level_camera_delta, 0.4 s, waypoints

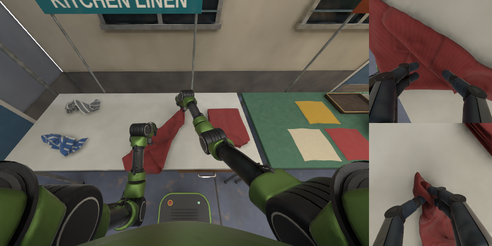R -7 745 655, 14 98 16, 74 0 -67, 0, tips 0 -12 143, 12 3 146, -12 3 145. L -215 746 392, -8 100 3, 34 0 94, 45, tips 0 32 146, 12 -30 147, -12 -30 147. Base. Head 0 55. Camera 1632, 0 82 57, 100 0 0

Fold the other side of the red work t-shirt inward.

R500500500t500527484i500475485m500480488 L505550512499493496501t500500500i500500500m500500500 B500500500 E500499
